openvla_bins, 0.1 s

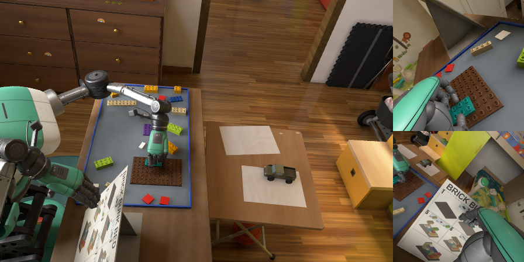R -328 171 893, -12 70 71, 99 6 10, 96, tips 15 -12 123, 21 106 124, 4 106 125, -13 107 122, -28 104 102. L -171 121 1291, -13 72 68, -1 -69 72, 13, tips 17 -27 107, 17 -65 109, 6 -45 63, -10 -43 56, -22 -42 51. Base. Camera 1821, 11 -70 -71

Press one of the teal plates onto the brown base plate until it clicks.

128 128 128 128 128 128 255 128 128 128 128 128 128 128 128 128 128 128 128 128 128 128 131 127 128 131 129 127 14 128 128 128 128 128 128 128 128 128 128 128 128 128 128 128 128 128 128
